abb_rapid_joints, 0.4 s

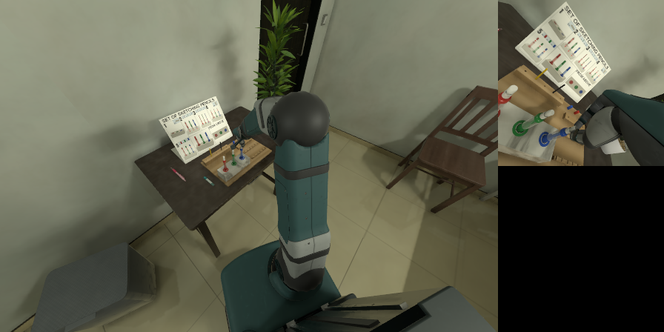R joints 3 21 111 4 -17, 639 -27 161, 13 -18 -97, 98 18 10, 0, tips 15 38 124, 16 57 125, 6 44 66. Torso joints 529. Base. Camera 14 148 728, 62 -21 -75, -32 -95 0
MoveAbsJ [3.2,20.9,111.4,3.8,-16.8], vmax, fine, tool0;
g_MoveTo 0.0;
Set_thumb [14.6,37.8,124.3];
Set_index [16.0,56.7,125.3];
Set_middle [6.0,44.1,65.5];
Set_torso [528.9];
Set_base [0.0,0.0,0.0];

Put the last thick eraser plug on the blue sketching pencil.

g_MoveTo 10.8;
Set_thumb [14.6,28.3,124.4];
Set_index [15.0,65.7,125.1];
Set_middle [6.0,43.1,68.5];
